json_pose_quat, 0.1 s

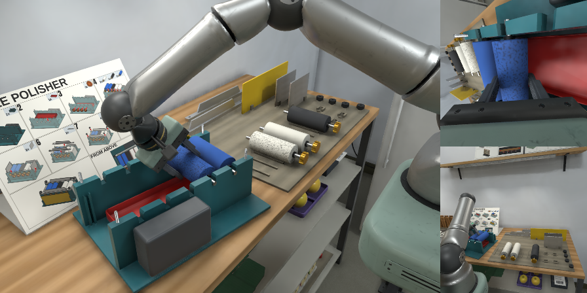R 538 208 930, -12 -60 -79, 15 77 -62, 55. Base. Camera 35 725 1408, 53 -67 -52, -79 -61 0
{"arm": {"position": [0.538, 0.208, 0.930], "rotation": [0.033, -0.093, -0.941, 0.324], "gripper": 0.055}, "base": [0.000, 0.000, 0.000]}

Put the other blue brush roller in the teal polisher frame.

{"arm": {"position": [0.538, 0.208, 0.929], "gripper": 0.045}}
